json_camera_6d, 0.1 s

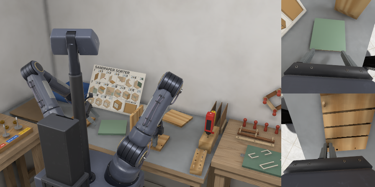R 81 283 1671, 0 90 43, 44 -39 81, 6. L -280 164 1864, 62 72 32, -3 43 -90, 90. Base. Camera 1019, 0 -90 -43
{"right": {"position": [0.081, 0.283, 1.671], "rotation": [-0.899, -0.189, 0.396, 0.439, -0.389, 0.810], "gripper": 0.006}, "left": {"position": [-0.280, 0.164, 1.864], "rotation": [0.788, -0.545, -0.288, -0.031, 0.431, -0.902], "gripper": 0.090}, "base": [0.000, 0.000, 0.000]}

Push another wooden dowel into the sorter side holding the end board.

{"right": {"position": [0.081, 0.291, 1.674], "rotation": [-0.899, -0.188, 0.396, 0.438, -0.388, 0.811], "gripper": 0.000}, "left": {"position": [-0.280, 0.164, 1.864], "rotation": [0.788, -0.545, -0.288, -0.031, 0.431, -0.902], "gripper": 0.090}, "base": [0.000, 0.000, 0.000]}
